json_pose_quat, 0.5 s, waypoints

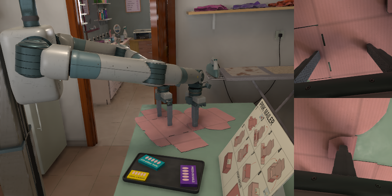R 759 -41 20, 0 0 -100, 10 -100 0, 0. L 636 95 15, 0 0 -100, 10 -99 0, 128. Base. Camera 228 -1166 610, 23 92 -33, 96 -26 -6
{"right": {"position": [0.759, -0.041, 0.020], "rotation": [0.002, 0.999, 0.050, 0.000], "gripper": 0.000}, "left": {"position": [0.636, 0.095, 0.015], "rotation": [0.000, 0.999, 0.051, 0.001], "gripper": 0.128}, "base": [0.000, 0.000, 0.000]}

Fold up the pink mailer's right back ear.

{"right": {"position": [0.762, -0.061, 0.053], "rotation": [0.001, 0.999, 0.050, -0.001]}, "left": {"position": [0.636, 0.095, 0.007], "rotation": [0.000, 0.999, 0.050, -0.001]}}
